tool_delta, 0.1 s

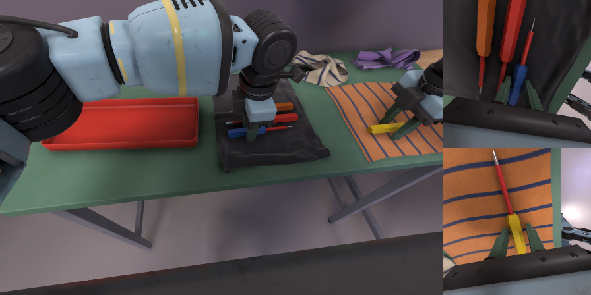R 408 368 304, 0 100 -1, 12 -1 -99, 36. L 65 366 294, -1 100 0, 15 0 -99, 27. Base. Head -7 56. Camera 381, 0 83 56, 100 0 0

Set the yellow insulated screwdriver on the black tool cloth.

R500500500500500500496 L500500500500500500500 B500500500
